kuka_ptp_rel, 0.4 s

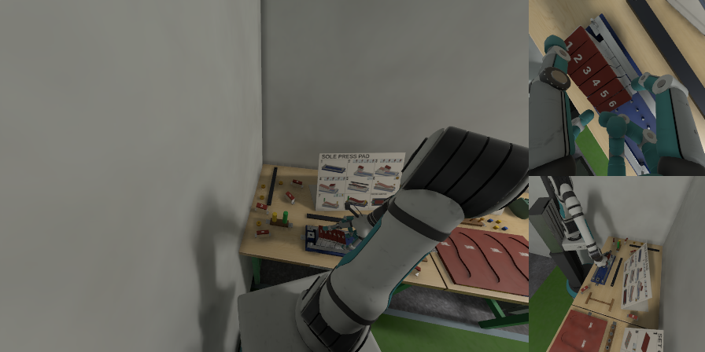R joints 60 18 129 23 49 35, 299 -258 860, 14 35 -93, -36 -85 -37, 80, tips 0 -107 138, 45 -15 146, -9 -13 117, 13 -18 90, -45 -15 147. Torso joints 623. Base. Camera 22 165 1574, 70 -16 -69, -23 -97 0

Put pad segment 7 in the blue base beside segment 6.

PTP_REL {A1 -10.62, A2 -8.07, A3 0.15, A4 -3.21, A5 1.98, A6 5.36}
GRIP(81.3)
